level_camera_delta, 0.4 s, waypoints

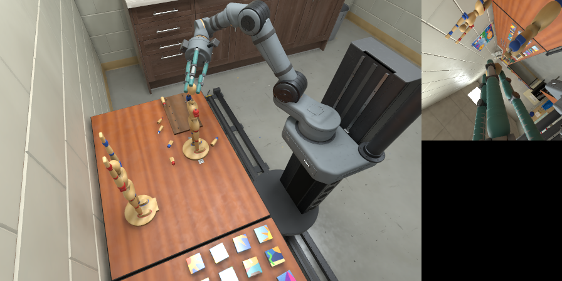R -65 556 663, -12 20 -97, 2 98 20, 34. Base. Camera 920, 0 79 61, 100 0 0

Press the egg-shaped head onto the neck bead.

R499507493500500500467 B500500500
